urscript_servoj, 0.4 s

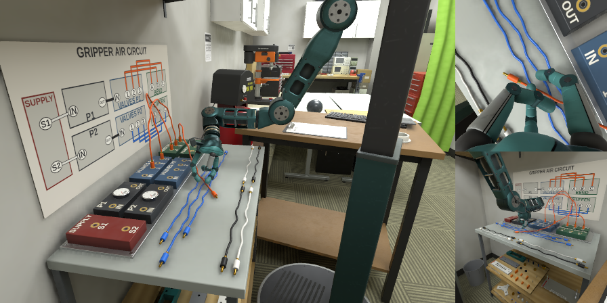R joints -24 19 71 58 -103 61, 384 301 912, -4 42 -91, 80 -53 -29, 28, tips 0 30 107, 16 9 152, -16 9 152. Torso joints 814. Base. Camera -162 966 1350, 52 -78 -36, -83 -56 0
servoj([-0.4219, 0.3308, 1.2384, 1.0196, -1.7963, 1.0597])
rq_move(207)
set_thumb([0.000, 0.030, 0.107])
set_index([0.016, 0.009, 0.152])
set_middle([-0.016, 0.009, 0.152])
set_torso([0.814])
set_base([0.000, 0.000, 0.0000])

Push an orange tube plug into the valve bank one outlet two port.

servoj([-0.3589, 0.3837, 1.0404, 1.1777, -1.8980, 1.1429])
set_middle([-0.016, 0.010, 0.152])
set_base([0.000, 0.000, 0.0001])
